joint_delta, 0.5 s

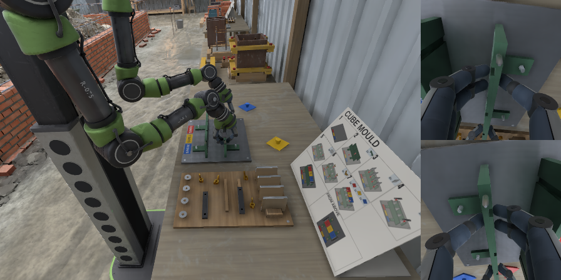R joints -48 1 94 -23 -62 -123, 406 116 913, -3 22 -98, -100 -1 3, 8, tips 0 -15 145, 12 11 146, -12 11 146. L joints 24 -15 110 26 -64 156, 404 292 913, -2 -21 -98, 100 1 -3, 9, tips 0 16 145, 12 -10 146, -12 -10 146. Torso joints 772. Base. Camera 390 -656 1500, -5 80 -60, 100 2 -6

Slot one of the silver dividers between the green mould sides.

R487520582421316628521t500491500i500511500m500511500 L549493613480401525533t500514501i500482501m500483501 B500500500
